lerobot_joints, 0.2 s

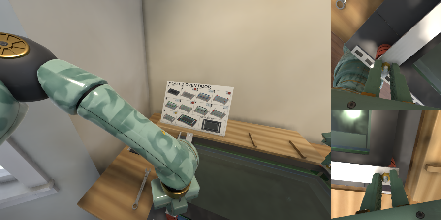R joints 101 76 -93 58 125 -106 -74, 463 -651 130, 0 0 -100, 100 1 0, 15. L joints 133 -1 -118 118 126 -61 134, 337 -23 129, 0 0 -100, 23 -97 0, 15. Torso joints 247. Base. Head 0 30. Camera 196 0 536, 87 0 -50, 0 -100 0
{"right_j1.pos": 101.4, "right_j2.pos": 75.7, "right_j3.pos": -93.1, "right_j4.pos": 58.2, "right_j5.pos": 125.2, "right_j6.pos": -105.6, "right_j7.pos": -74.5, "right_grip.pos": 13, "left_j1.pos": 133.2, "left_j2.pos": -0.9, "left_j3.pos": -118.4, "left_j4.pos": 117.9, "left_j5.pos": 126.1, "left_j6.pos": -61.5, "left_j7.pos": 133.7, "left_grip.pos": 13, "t1.pos": 246.9, "forward.pos": 0.0, "left.pos": 0.0, "turn_left.pos": 0.0, "pan.pos": 0.1, "tilt.pos": 30.0}

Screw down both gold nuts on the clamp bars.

{"right_j1.pos": 101.3, "right_j2.pos": 75.9, "right_j3.pos": -93.0, "right_j4.pos": 58.3, "right_j5.pos": 125.1, "right_j6.pos": -105.1, "right_j7.pos": -75.3, "right_grip.pos": 11, "left_j1.pos": 133.0, "left_j2.pos": -1.0, "left_j3.pos": -118.5, "left_j4.pos": 117.7, "left_j5.pos": 126.2, "left_j6.pos": -61.5, "left_j7.pos": 133.6, "left_grip.pos": 11, "t1.pos": 246.9, "forward.pos": 0.0, "left.pos": 0.1, "turn_left.pos": 0.0, "pan.pos": 0.1, "tilt.pos": 30.0}
